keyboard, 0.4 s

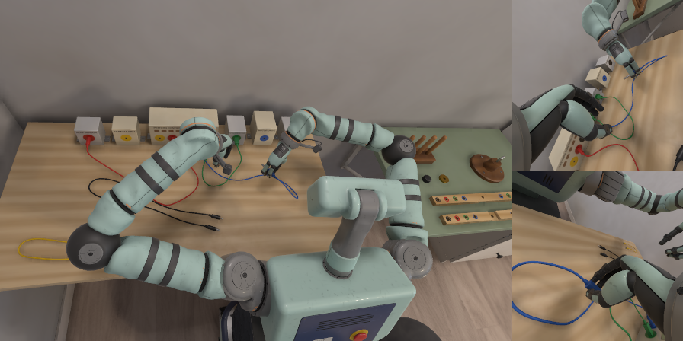R 199 766 526, 0 100 -1, -73 -1 -68, 10, tips 13 30 103, 18 52 104, 3 53 105. L 25 652 472, 0 100 0, -45 0 -89, 26, tips 13 -20 104, 18 -59 105, 3 -59 105. Base. Camera 1653, 16 81 56, 98 -19 0

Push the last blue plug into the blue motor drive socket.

R> a1 f9 w59 e24 x10
